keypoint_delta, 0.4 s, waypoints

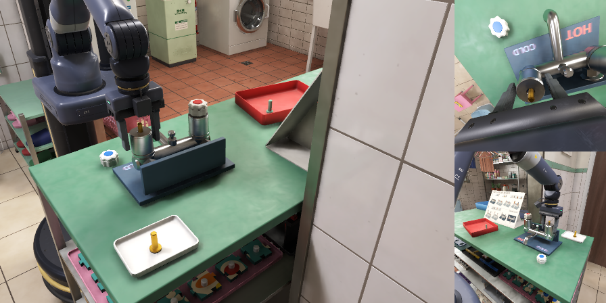R -191 434 735, 1 100 1, 82 -1 58, 62. Base. Camera 552, 0 54 84, 100 -1 0

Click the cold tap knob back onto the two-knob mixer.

R495442504501500499501500499
